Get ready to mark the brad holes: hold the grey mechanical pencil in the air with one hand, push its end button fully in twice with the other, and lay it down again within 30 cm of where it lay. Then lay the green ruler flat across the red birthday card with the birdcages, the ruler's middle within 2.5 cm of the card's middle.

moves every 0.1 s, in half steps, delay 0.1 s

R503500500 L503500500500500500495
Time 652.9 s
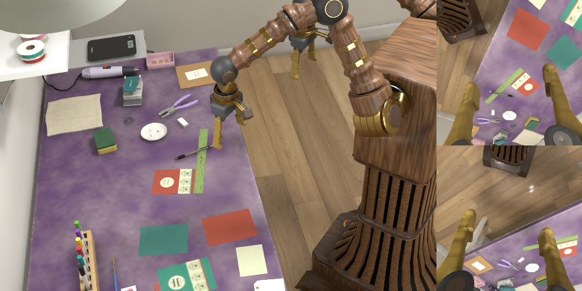C543 R547777633500600500441500419100e605714681 L489774556500600501441501419100e559689572

L499506507500496500500
L494520521500488500487
R504498498 L483542543500478500500
L473560565500468500490
L465576582500460500500
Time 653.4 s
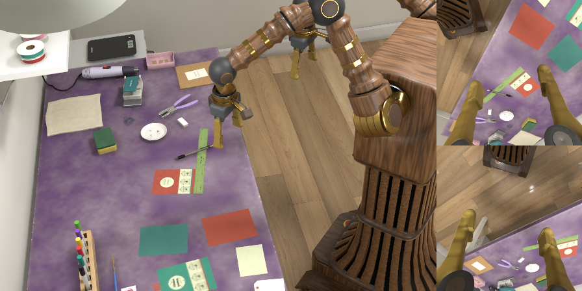C543 R547777633501600500441500419100e605714681 L487779561501600501448501415083e558691574

L464582589499456502491
L463584591500454503500
L463584591500454503491e440594575
L463584591502452501500e442600572
L463584591502452501490
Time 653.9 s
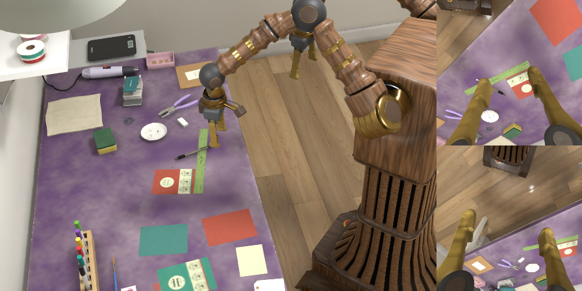C543 R547777633500600500441500419100e605714681 L478796579500600500477500403059e549703587

L464584592502454501500
L466582590502454501491
L466582590502454501500
L464584592500454503491
L466584590500454503500
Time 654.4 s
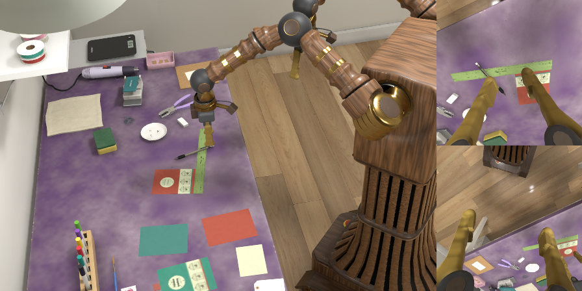C543 R547777633500600500441500419100e605714681 L470813598501600500511500401037e541720599

L465580588500456503497
L472568573502462501500
L482550555502472501500
L491530534502482501500
hold
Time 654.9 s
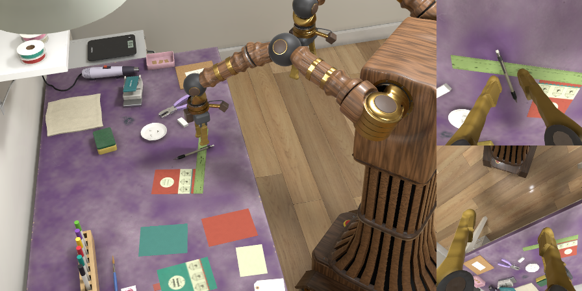C543 R547777633500600500441500419100e605714681 L464828614501600499537499407028e535739603

hold
hold
hold
L504498498502500501500
hold
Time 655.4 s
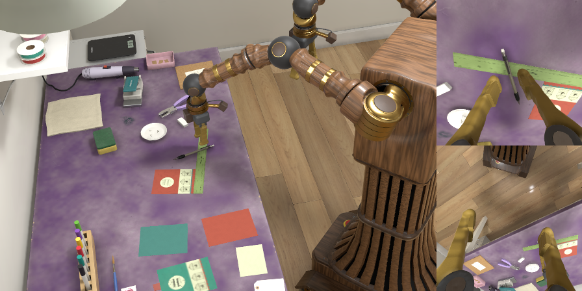C543 R547777633500600500441500419100e605714681 L463829616500600499539499408028e534742604

L495506493
L480516486
L461532479502498501500
L447546473
L454552474
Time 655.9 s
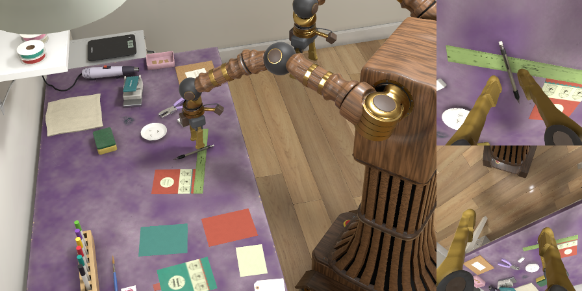C543 R547777633500600500441500419100e605714681 L457834614500600500540500408028e528748599

L474550479502498501485
L493538487
L503522493
hold
L511500496
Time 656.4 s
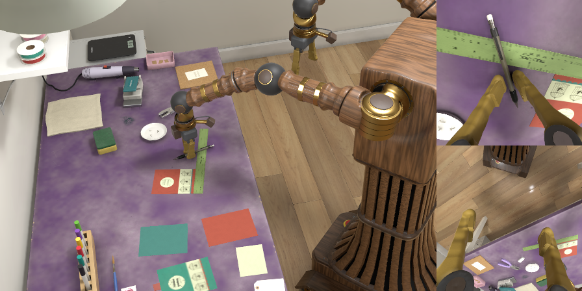C543 R547777633500600500441500419100e605714681 L452842611500600500541500409013e523757594

hold
L511500496500500500487
hold
hold
hold
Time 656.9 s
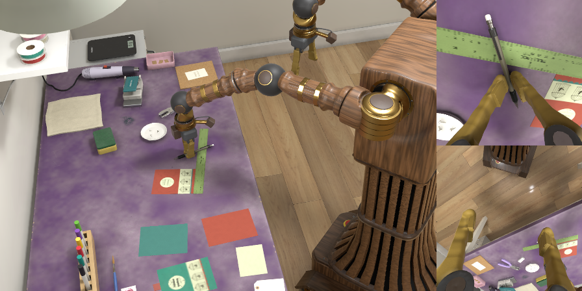C543 R547777633500600500441500419100e605714681 L452842612500600500541500409006e523757594

hold
hold
R491504495497500507493 L513486493501500498500
R476510491493500515479 L513472493503500497500
R460516486487500526500 L518452494505500494500
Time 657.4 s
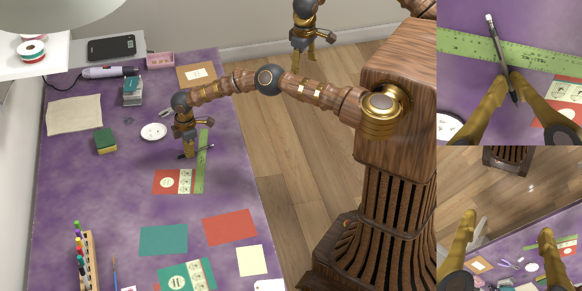C543 R546778633499600499441498419093e605714682 L452841611501600500541500409005e523757594

R449520484482500532481 L525438494506498489500
R443524482480500538500 L536434490508496483500
R438524481479500539483 L547438486511496480500e487494484
R437524480477500541500 L555446486512494476500
R437522480477500541482 L561452485513496474500
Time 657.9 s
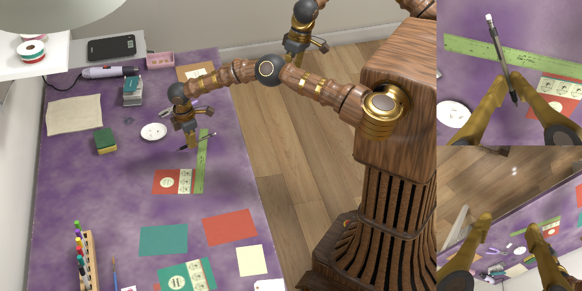C543 R533783629473595485445472422052e605719687 L457828611511599506542501409005e525747594

R438522481477500541500 L560458486513496474500
R438522481477500541483 L560460486513496474500
R438522481477500541500 L558460488512496476500
R438522481477500541483 L558458488512496476500
R439522479477500541500 L556460488512496476500
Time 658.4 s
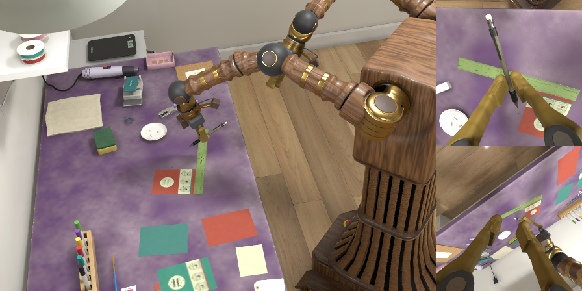C543 R519788626448580471456446428015e604726691 L468820609527595515545501411005e526738592

R441524478477500541485 L556460488512496476500
R437528473477500541500 L553464489512496476500
R436532471479500539500 L547466489509496479500
R438534468481500536500 L538474492508496483500
R447530470485500529500 L528480494504498488500
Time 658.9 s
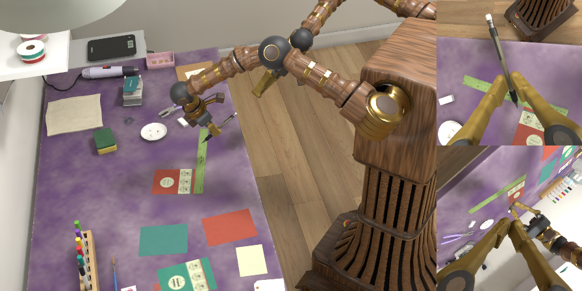C543 R505794621429558460474426438000e598740693 L477813607540588523548501412005e527731589

R466522478489502520500 L518488497503500493500
L513492497
L507496498501500498500
hold
hold
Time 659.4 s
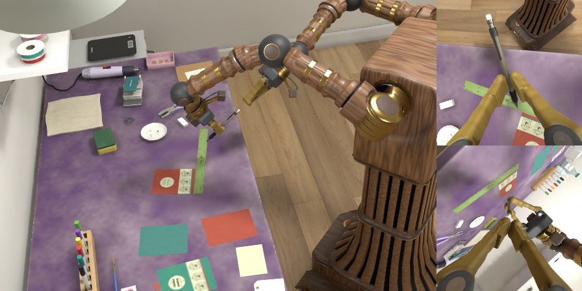C543 R501796619424550458480421442000e596751693 L479812606544587525548501412005e527730589

hold
hold
hold
R507502495 L507498498
hold
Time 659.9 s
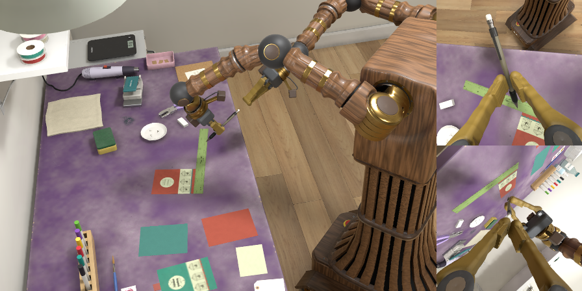C543 R501796619424550459480421442000e596751693 L479812606544587525548500413005e527730589

L507496498
R507500495
hold
hold
hold
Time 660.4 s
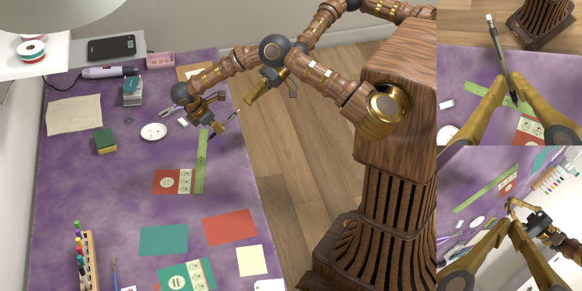C543 R501796618424550459480421442000e596751693 L480812606544587525548500413005e527730589

R498510490
R487516484
R479522478501498498500
R478522480
R479520481
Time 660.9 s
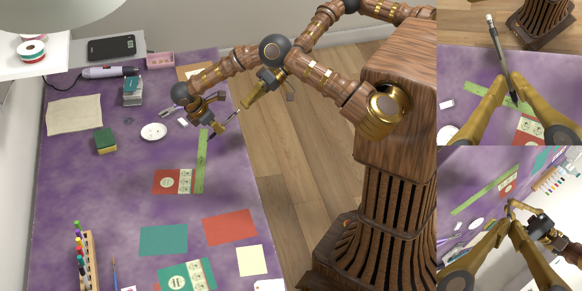C543 R498799616424550458480421441000e594752690 L480812606544587525548500413005e527730589

R484516485
R492512488
hold
hold
hold
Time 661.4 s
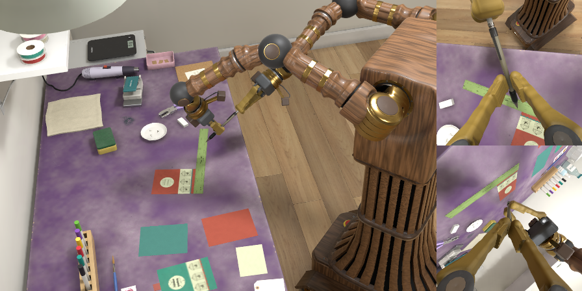C543 R495801614424550458480421441000e591753686 L479812606543587525549500413005e527730589

R502506494
R501506493
hold
R502506494
hold
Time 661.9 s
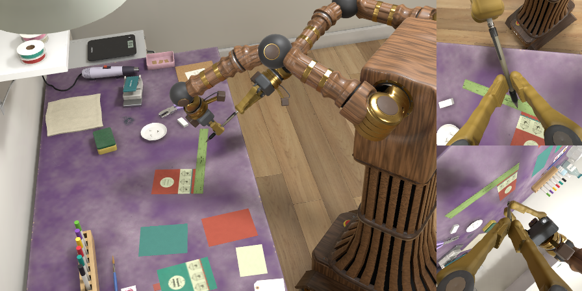C543 R494801614424550458480421441000e591753686 L479812606543587525549500413005e527730588

hold
R513500500
R520494504
R523490506
R519492505
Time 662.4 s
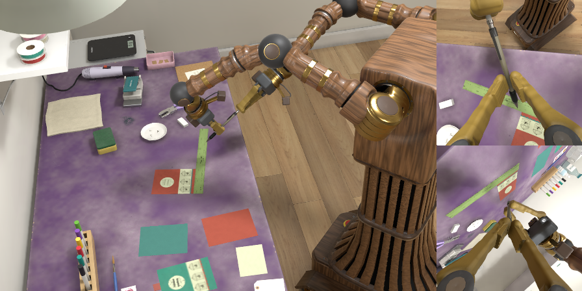C543 R496800615424550458480421441000e592753688 L480812606544587525548500413005e527730589

R513498500
R505504497
R498508490
R492512488
R492512488
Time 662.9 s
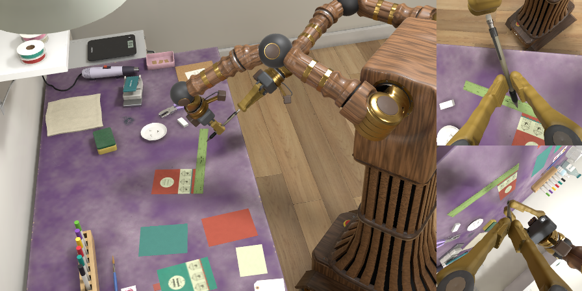C543 R496800615424550458480421441000e593752688 L480812606544587525548500413005e527730589

R493512489
hold
hold
hold
hold
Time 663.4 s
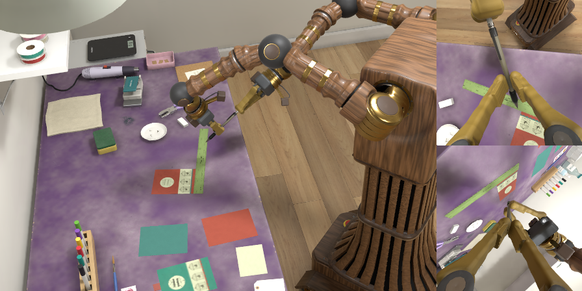C543 R494801614424550458480421441000e591753686 L479812606543587524549500413005e527730589

R522492505 L497508487499500502500
R545478518501500498510e520486529 L489520473496496505500e475550493
R574466536505500491500 L487534446490490512500e486536499
R593462547509500482521 L493542425484482523500e498518512
R604464550515500471500 L503544410479478529500
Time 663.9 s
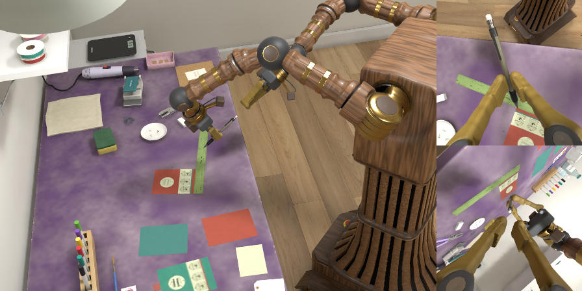C543 R503796619426554459477423440020e597747693 L477817599537590523553499415005e527731589

R604470550522500464514e552368506 L508544404475476531500
R598472551523500459500 L508544401475476531500
R594474550524500458515 L507546403473474530500
R595472548522498456500 L507548403475474531500
R596472547524498458515 L508550404475476531500
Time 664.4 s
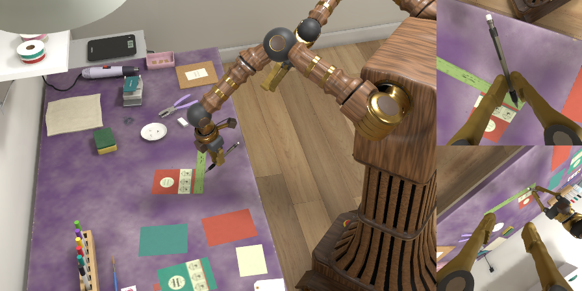C543 R520791630441574468461439431047e606725694 L478826582516598512566499425005e530727592

R596472547521498458500 L507560418479480526500e494544521
R596472547521498458514 L507570437482484519500e485558516
R595470548522498456500 L506566461488490511500
R595470548522498456514 L504552483
R595468548524500458500 L503528493
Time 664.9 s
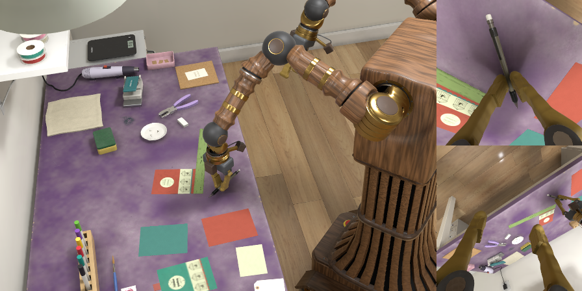C543 R539785640465592480447464423074e616717697 L478839568501600500575500434005e530731594

R596468549524500458515
R595470551523500459500
R590470547521500461507
R572474538516500467500
R553480527512500476500 L503498497502500501510
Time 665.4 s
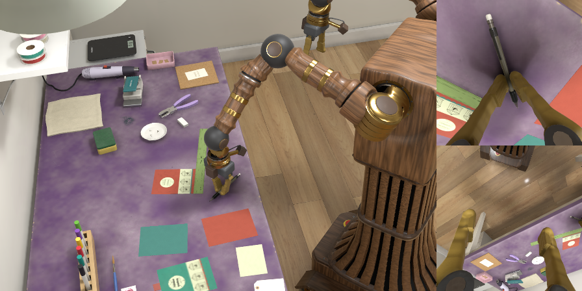C543 R559779651495600496441494419100e623711697 L479842568500600500575500434005e529733593

R531488515507500485500 L503498497502500501509
hold
hold
L501498498500500500509
hold
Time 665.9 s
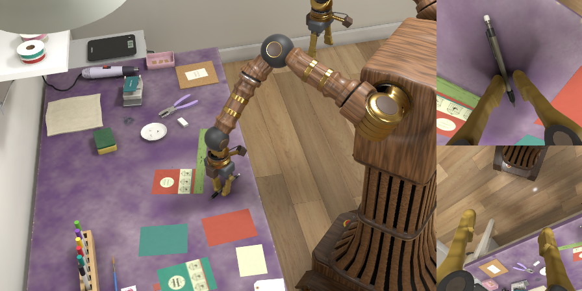C543 R562777654501600499441500419100e624711697 L479842568500600500575500434015e529733593

hold
hold
hold
hold
hold
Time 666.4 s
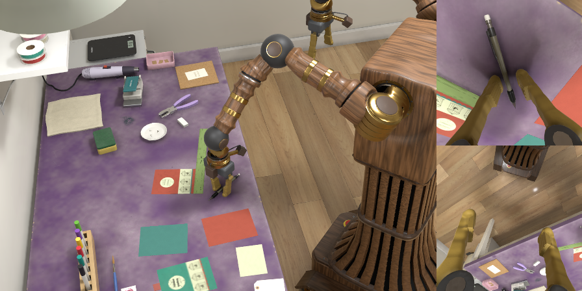C543 R562777654501600500441500419100e624711697 L478841568500600500575500434024e529733593

L503472503
L500448513
L491434547499494502500
L482442583500486500497
L474464612500474500500e531546561
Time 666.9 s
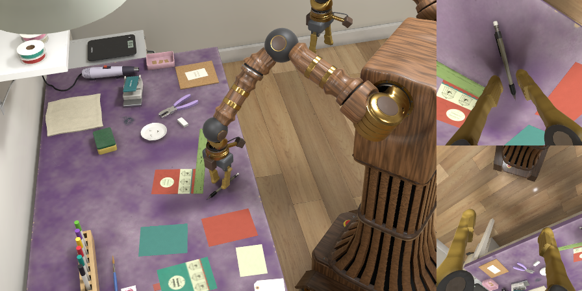C543 R562777653501600500441500419100e624711697 L478834572500600500576500435024e531730595

L470484627500464500496e522566559
L471500631500456500500e513580551
L471504631500452500500e501584537
L471506631502450501500
L473506630502452501497
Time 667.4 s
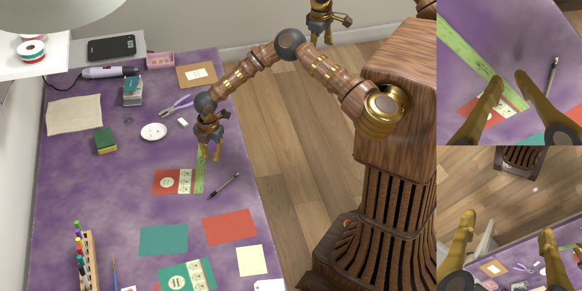C543 R562777654501600500441500419100e624710697 L470832601500600499592499462020e539740607

L473506630502452501500
L475504624502454501500
L481502603502460501500
L488502575502470501500
L495500542503482503500
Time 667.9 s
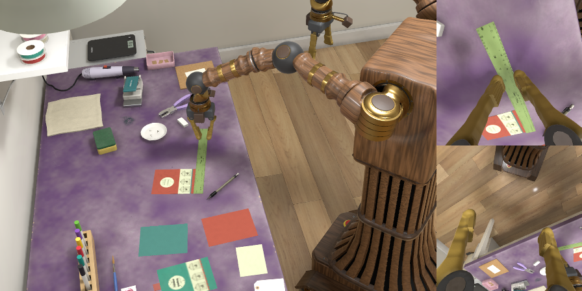C543 R562777654501600500441500419100e624710697 L464833624501600498599499489017e537750609

hold
hold
L505496497503498500500
hold
hold
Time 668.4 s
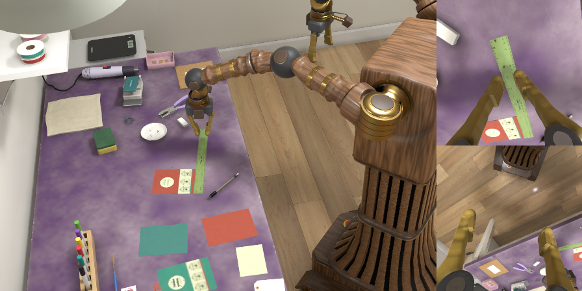C543 R562777654501600499441500419100e624711697 L463833628500600499600500496017e535753608

hold
L507514482
L504532470502500501500
L504546467
R503498497 L504546475
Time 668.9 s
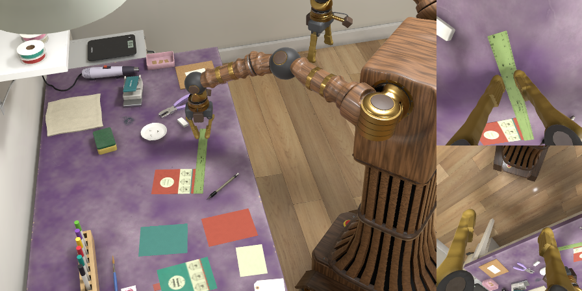C543 R562777654501600500441500419100e624711697 L463837625500600500600500496017e535754607

L506530487
hold
L507502495
hold
hold
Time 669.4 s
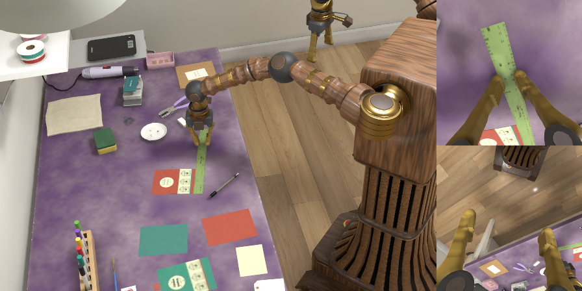C543 R562777653501600500441500419100e624710697 L463841624500600500600500496017e534756606

hold
Le473530476
Re485512503 Le468518466
Le460514460
Le461510456
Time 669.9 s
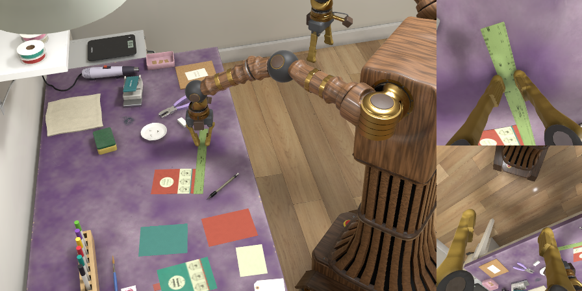C543 R562777654501600499441500419100e624710697 L463841624500600500600500496017e533755606

Le458514453
L507502495e461516453
Le461522453
Le463530457
Le463536457
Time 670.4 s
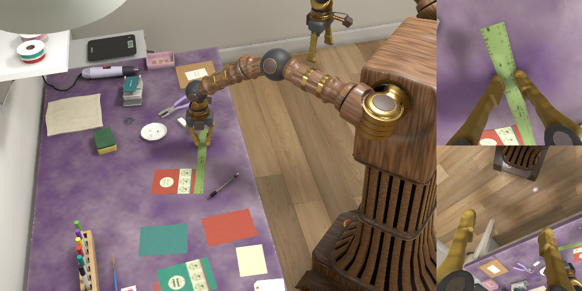C543 R562777653501600499441500419100e624710697 L463841624500600500600500495017e527748598

Le466540462
L520502504500506500500
L540500517500514500500e494520498
L567502531500528500500
L588502540500538500500
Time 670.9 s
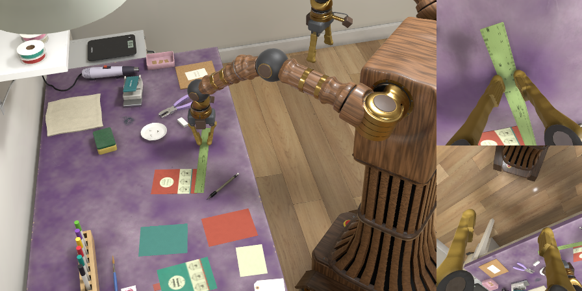C543 R562777653501600500441500419100e624710697 L465841626500600500600500491017e525745594

L602502539500544500500
L610502535500546500500
L611502528501548498500
L612502521501546498500
L598502512501542498500
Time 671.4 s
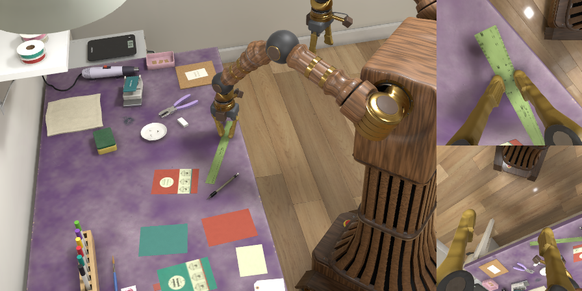C543 R562777653501600499441500419100e624710697 L485841633499600500592501461017e532734599

L582502507498534499503
L559492509498522499500
L541480515498510499515
L535474539500498500500
L539474563500492500508
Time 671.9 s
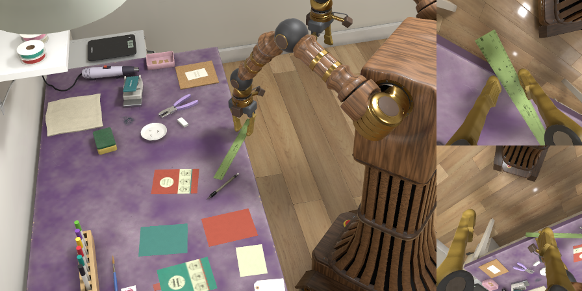C543 R562777654501600499441500419100e624710697 L499840636500600500583500445032e539727601

L543484571500490500500
L540490565501490498500
L529496541
L516496521
hold
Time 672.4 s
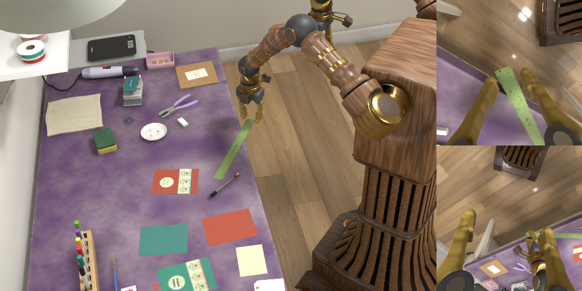C543 R562777653501600500441500419100e624710697 L505837649500600500587500450038e546727608

hold
hold
L502502501500494500500
L500508503500488500500e478544505
L499516504499482502500e477552507
L498520506499480502500e474556507
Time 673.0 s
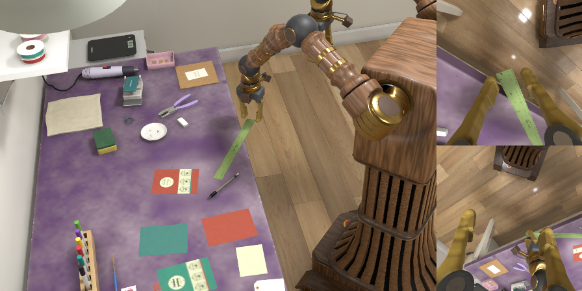C543 R562777653501600500441500419100e624710697 L506838650500600500588500452038e546728608

L500526503500484500500
L500526500
L503520497
hold
hold
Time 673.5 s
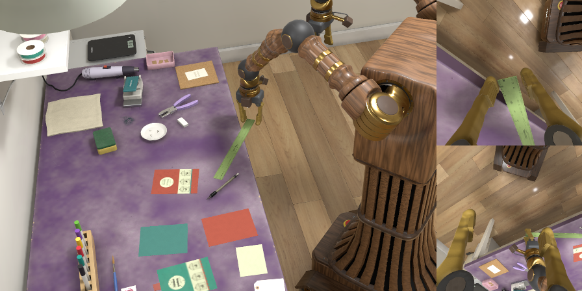C543 R562777653501600500441500419100e624710697 L505843651500600500592500461038e544733609

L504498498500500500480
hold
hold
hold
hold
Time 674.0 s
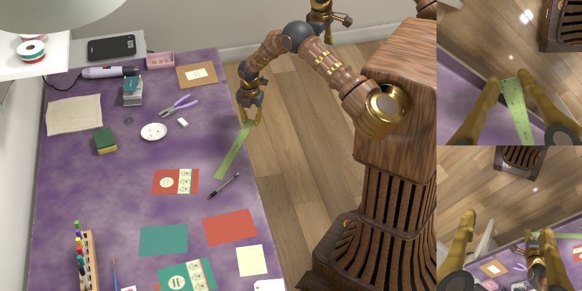C543 R562777654501600499441500419100e624710697 L505843651500600500592500461028e544733609

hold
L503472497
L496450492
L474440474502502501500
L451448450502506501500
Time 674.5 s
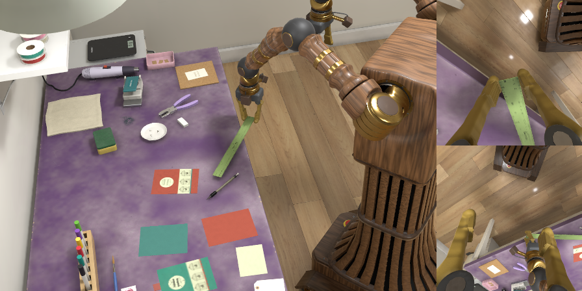C543 R562777654501600499441500419100e624710697 L504839650500600500592500461029e545731608

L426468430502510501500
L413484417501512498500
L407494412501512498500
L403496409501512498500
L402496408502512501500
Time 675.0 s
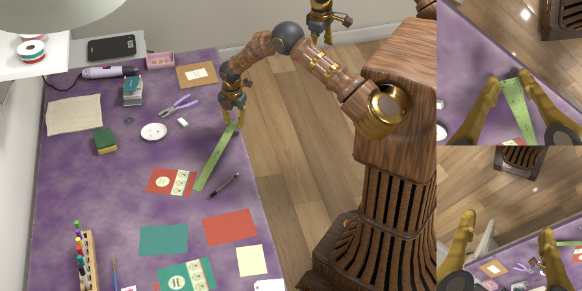C543 R562777654501600499441500419100e624710697 L486834634501600501589500454030e533727596

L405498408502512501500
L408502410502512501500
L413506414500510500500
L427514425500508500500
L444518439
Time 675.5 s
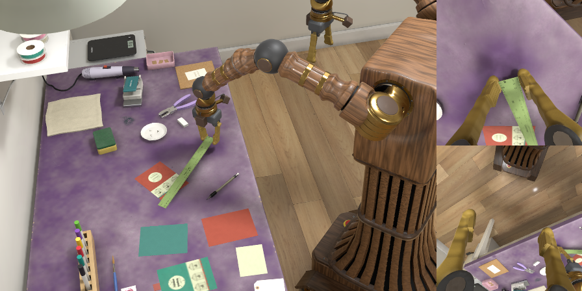C543 R562777653501600499441500419100e624710697 L466835617501600502585500447029e522733583

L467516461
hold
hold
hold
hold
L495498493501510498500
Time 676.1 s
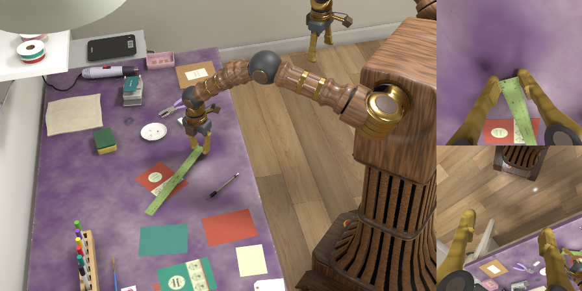C543 R562777653501600499441500419100e624710697 L462837612501600502584500446028e520737580

L486500489501520498500
L477504484501530498500
L474508481501534498500
L481514485500528500500
L492522488502518501514
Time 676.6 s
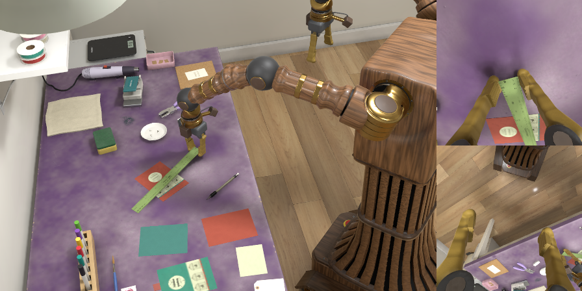C543 R562777653501600500441500419100e624710697 L457838610502600502574500433028e517743578

L501518493502508501500
L507510495
hold
hold
hold
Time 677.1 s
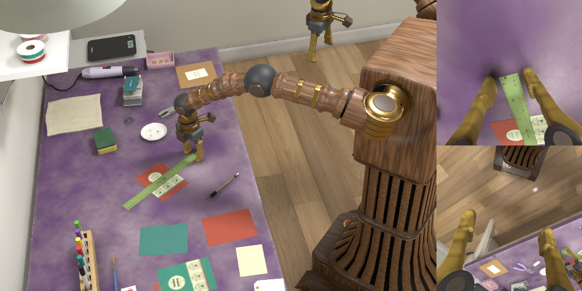C543 R562777653501600500441500419100e624710697 L456841610502600502570500429042e516746578

L505474494500504500500
L503452490500508500506
L499446479500520503500
L498458468500532503510
L495476458499542504500
